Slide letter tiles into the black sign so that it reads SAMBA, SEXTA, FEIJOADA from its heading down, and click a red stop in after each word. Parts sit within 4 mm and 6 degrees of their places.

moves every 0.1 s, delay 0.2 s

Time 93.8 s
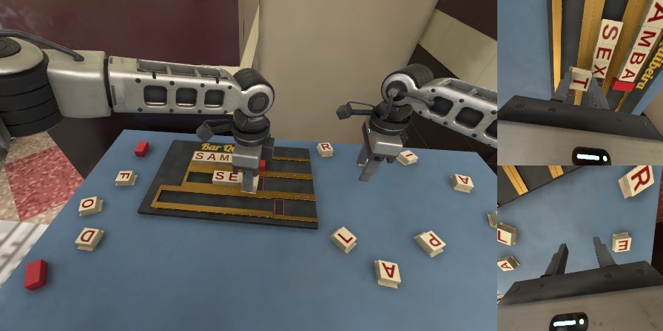C545 R572603348499600500521500598048e609545286 L503601339500600499516501599033e441529309 E500546

R565500500500503500500 L506514508501498500500
R566499501500503500500 L501515503
R565499502500503499500 L499513501
R562500501500503499500 L499509501
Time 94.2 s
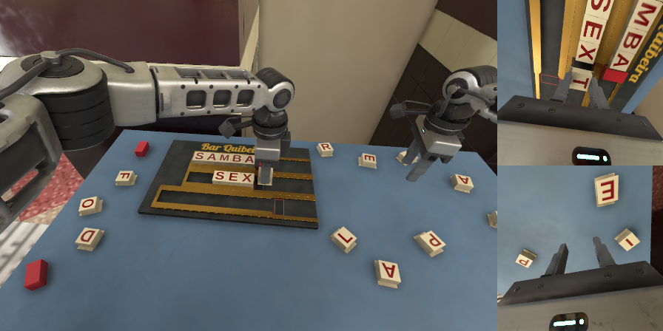C545 R601603349499600500526500596048e616543278 L511605346500600500509500600033e451533308 E500546

R557500501500503499500
R546500501500503500500 L500502500
R533500501
R519500501
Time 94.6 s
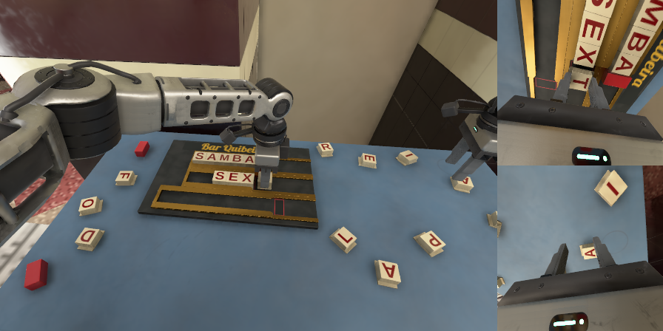C545 R628603349500600500531500595048e616541278 L510609346500600500509500600033e452536308 E500546

R508500501
R502500501
R501500500
hold
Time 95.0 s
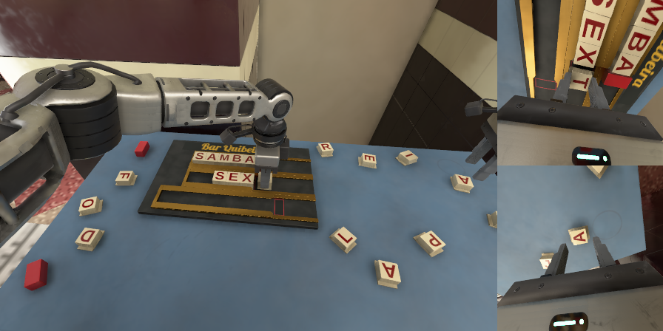C545 R637603349499600500532501595048e613541282 L511609346500600500509500600033e452536308 E500546

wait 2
L500501500
L500503500
L500505500
L500505500
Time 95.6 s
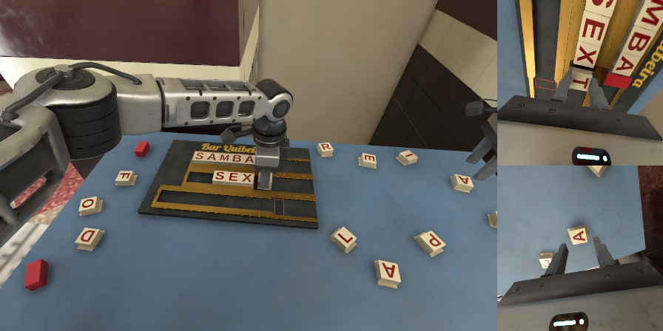C545 R638603349500600500532500595048e613541282 L511609346500600500509500600033e452536308 E500546

L500504500
hold
hold
L493501500e492496500
R500502500 L486501501e487495501
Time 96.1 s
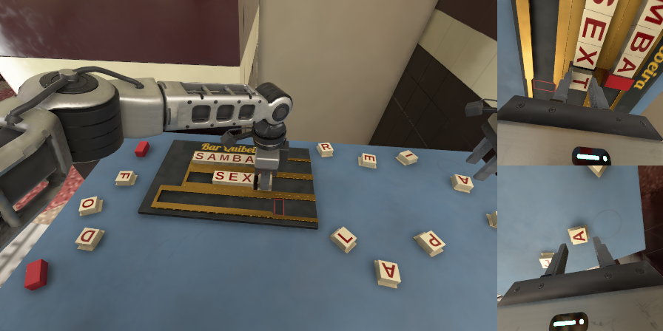C545 R638603349500600500532500595048e614541282 L511611346500600500509500600033e452537308 E500546

R499510500500501500500 L479501502
R498520499 L477501502500500500500
R498524499 L480501502
R499522499 L486501502
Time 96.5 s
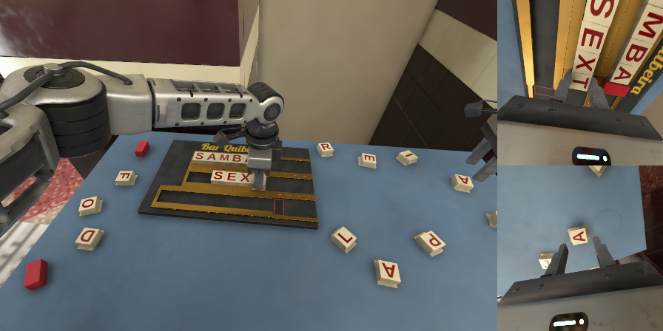C545 R638604349500600500533500595048e613542282 L506611346500600500509500600033e448536309 E500546

R500515500 L492501501
R500507500500500500474 L496501500500500500515
L498501500
R500500500
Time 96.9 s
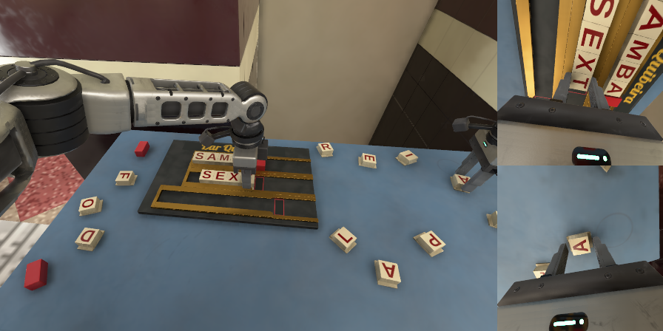C545 R637613349500600500533500594048e612545283 L500611347500600500509500600033e442535308 E500546

hold
R500498500 L501498500500500501511
R500488500 L500490500
R498478500500502499500 L498482499
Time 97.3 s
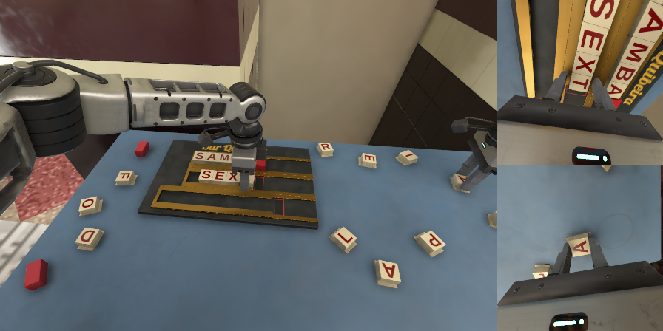C545 R637614349500600500533501594033e611546283 L499611347501600500509500600048e441535308 E500546

R489474500500508500500 L490482494500498499500
R476476499500516500500 L479487488500496499500e472486498
R459482500500526500500 L464492481500494500500
R446489499500535500500 L452494474500492500500
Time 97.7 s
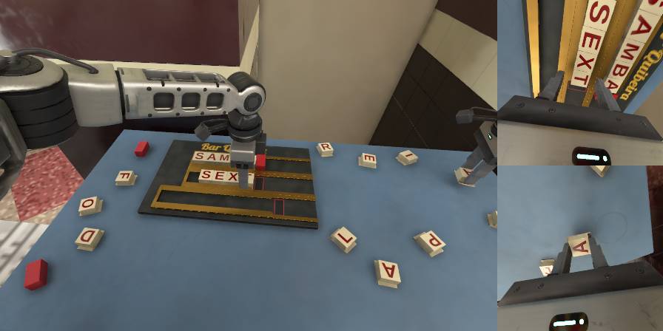C545 R635606349500600500538500593033e614543280 L497605346500600500508500600059e438532308 E500546

R438495499500540501500 L445497470500491500500
R436498499500542501500 L443499469499491500500e444490476
R435500499500544501500 L442500468499490500500
R434500499500545500500e490504512 L441500467499490500500
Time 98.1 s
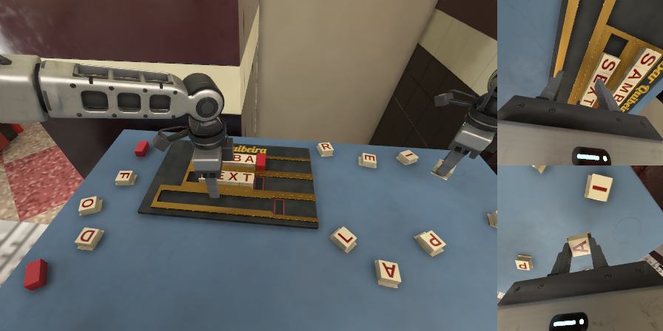C545 R614600348500600500576500565033e617542276 L479602336500600501497499600059e417527303 E500546

R432500499500545500500 L440500467499490501500
R432500499500545501500 L440501467500490501500
R433501499500545501500 L440501467500490501500
R433500499500545500500 L440500466499490500500
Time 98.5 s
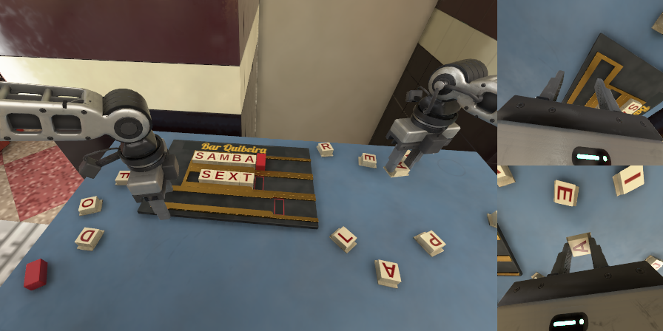C545 R586600348500600501600500506033e613544281 L454602322501600500483500598059e394524288 E500546

R432500499499545500500 L440500467499490500500
R432500499500545501500 L440501467499490501500
R433500499500545500500 L443501468499491501500
R434500499500545500500 L446500470500491500500
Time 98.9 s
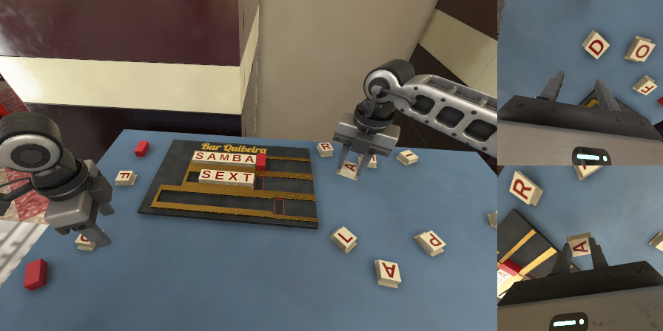C545 R557600347500600500583500444033e602548291 L428602307501600501468500595059e376527261 E500546

R436500499500544500500 L455500476500492500500
R440500499500541501500 L466501482499494501500
R451502500500533501500 L480500490
R463505500500525500500 L490500495500499501500
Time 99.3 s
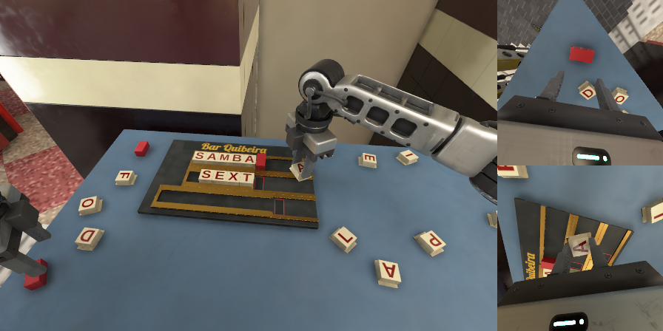C545 R528600347500600500531500405033e583552301 L406602295501600501456500590059e371532233 E500546

R477510500501516500500 L496500498
R489514500501508500500
R496514500 L500500500
R499513500
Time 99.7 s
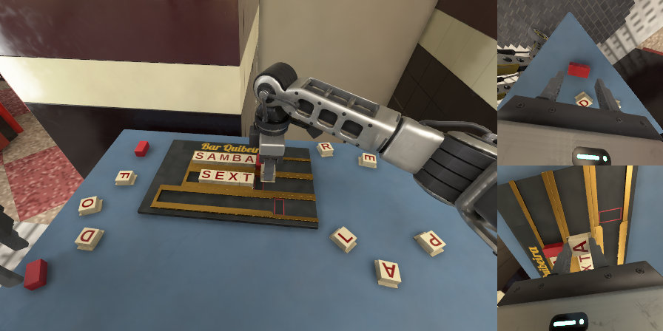C545 R512603346500600500493500400033e569555304 L400602291500600500454500589059e371533227 E500546

R500509500500500500500
hold
R500502500
hold
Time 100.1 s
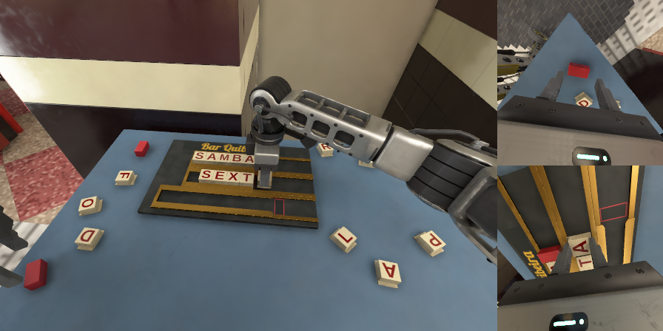C545 R510608346500600500491500400033e568557303 L400602291500600500454500589059e371533227 E500546

hold
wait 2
R500501499
R500502498
R500505499
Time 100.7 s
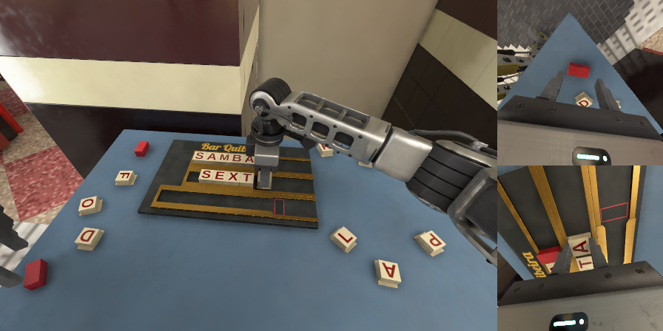C545 R510608346500600500491500400033e568557303 L400602291500600500454500589059e371533227 E500546

R500507500
hold
R500502500
hold
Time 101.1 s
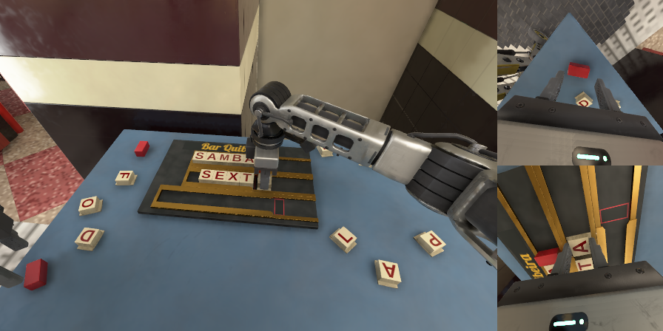C545 R510610346500600500491500400033e568558303 L400602291500600500454500589059e371533227 E500546

hold
R499502500
R497502500
R494502501
R493501501
R494501501
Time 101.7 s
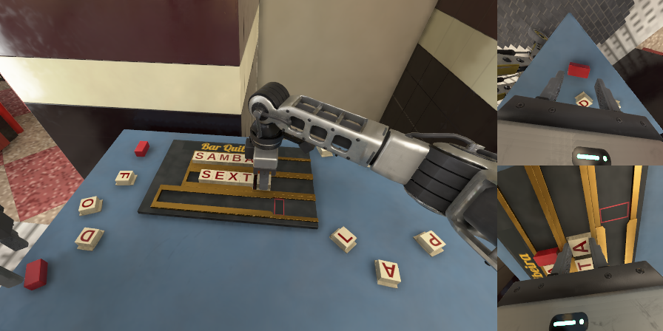C545 R510610346500600500491500400033e568558303 L400602291500600500454500589059e371533227 E500546

R494501501
R494501500
R494501500
R494501501
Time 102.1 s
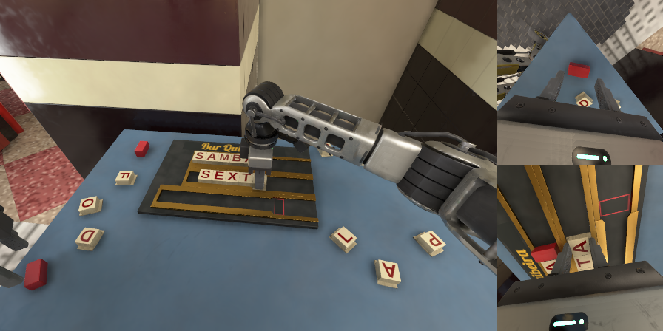C545 R507610346500600500491500400033e565558303 L400602291500600500454500589059e371533227 E500546

R494501501
hold
R499501500
hold
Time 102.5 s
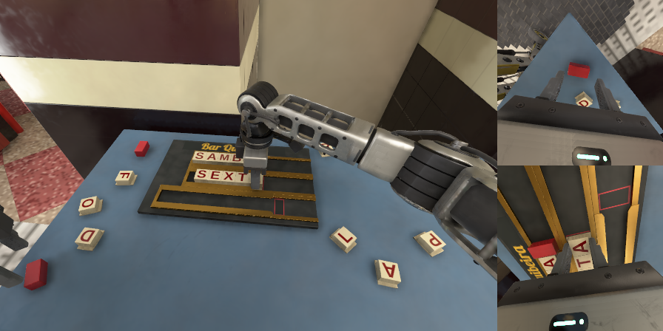C545 R505610346500600500491500400033e563557304 L400602291500600500454500589059e371533227 E500546

hold
R495501500 L501511499500499500500
R491501501 L502521498500498500500
R488501501 L502525499
R489501501 L501522499
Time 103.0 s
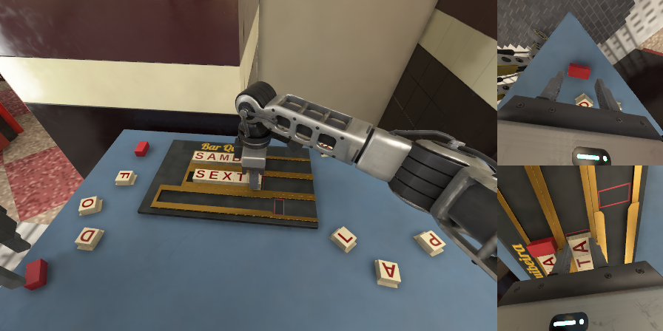C545 R503610347500600500491500400033e562557304 L401605291500600500453500588059e371532227 E500546

R492501501 L500515500
R496501500500500500515 L500507500500500500475
hold
hold
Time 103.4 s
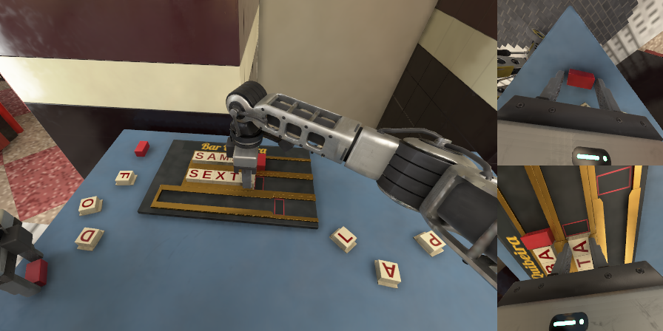C545 R500610347500600500491500400035e558557304 L401613291500600500452500588059e371532230 E500546

hold
R500498501 L500498500
R500490501 L500488500
R502482501 L501478501
R511483502500496500500 L510474505500501500500
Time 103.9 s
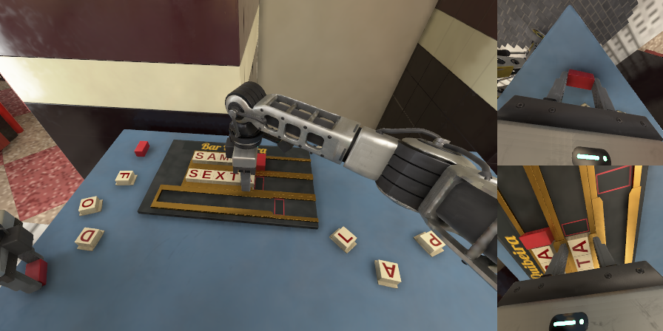C545 R500610347500600500491500400048e558557304 L401613291500600500452500588045e371532231 E500546

R521489505500490500500 L521477510500503500500
R537493510500483500500 L536483519500506500500
R549494513500477500500 L547489525499508500500e502490556
R556497514499474500500 L555494528499509500500
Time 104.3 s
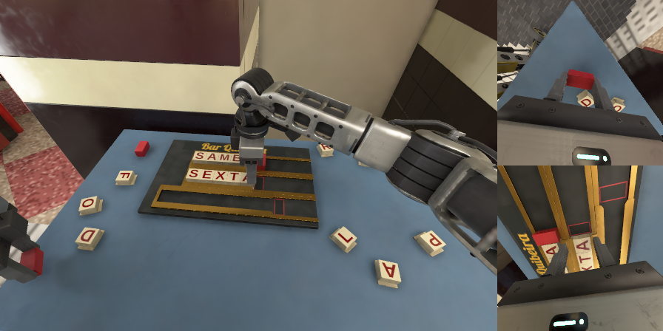C545 R504604348500600500497500400048e562554305 L405603293500600501454499589045e371532232 E500546

R558499515499473500500 L557498529500508499500e519485569
R559501515500472500500 L558501528500508499500e525485568
R559500515500472500500 L557500529501509500500e533488565
R559500515500472500500 L557500529501509500500e538494559
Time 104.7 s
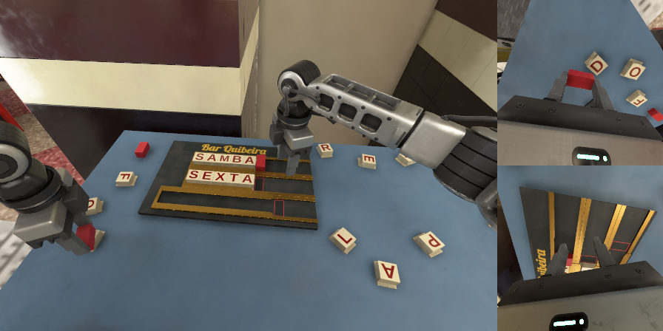C545 R527603354500600500533500406048e577552303 L427601304500600499465501594045e375528259 E500546

R559499515500472500500 L558499530500509499500e542497553
R558500515500472500500 L558500529500509499500e547499548
R558500515500473500500 L557500529500510499500e550499542
R556500514500474500500 L557499529501510499500e552501536
